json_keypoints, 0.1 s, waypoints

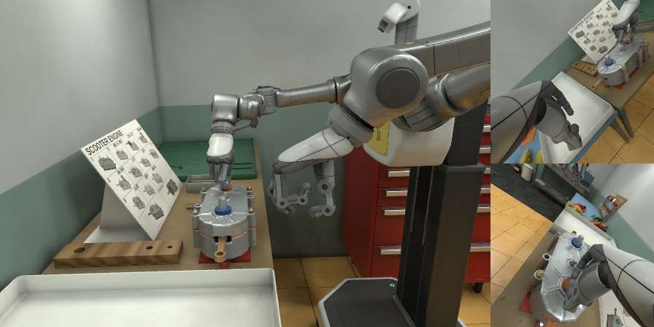R 598 198 901, 0 -1 -100, 17 98 -1, 5, tips 17 35 120, 19 65 120, 7 47 73, -11 44 65. L 447 599 1003, 0 0 -100, -97 25 0, 9, tips 17 -32 122, 18 -69 124, 7 -47 80, -10 -44 71. Base. Camera 526 1091 1243, 2 -96 -30, -100 -1 -4
{"right": {"points": [597.2, 198.9, 1020.6, 595.5, 185.6, 900.7, 599.8, 210.2, 900.5], "thumb": [17.3, 35.0, 119.8], "index": [18.9, 65.4, 120.2], "middle": [6.8, 47.0, 72.7], "ring": [-10.7, 44.0, 64.7]}, "left": {"points": [447.4, 599.0, 1122.8, 433.3, 602.5, 1002.8, 461.6, 595.2, 1002.8], "thumb": [16.7, -32.5, 122.2], "index": [18.1, -68.8, 123.5], "middle": [7.0, -46.8, 80.2], "ring": [-10.4, -43.5, 70.9]}, "base": [0.0, 0.0, 0.000]}

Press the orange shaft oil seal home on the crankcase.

{"right": {"points": [599.6, 200.7, 1019.4, 597.6, 188.3, 899.7, 601.1, 208.0, 899.2], "thumb": [17.0, 40.5, 120.2], "index": [18.9, 61.3, 121.2], "middle": [6.8, 47.1, 68.5], "ring": [-10.7, 45.0, 61.7]}, "left": {"points": [448.5, 599.0, 1122.3, 434.8, 603.0, 1002.3, 463.1, 595.3, 1002.4], "thumb": [16.6, -32.2, 122.2], "index": [18.0, -69.0, 123.4], "middle": [6.2, -47.0, 79.9], "ring": [-10.4, -43.3, 70.4]}, "base": [0.1, -0.1, 0.000]}
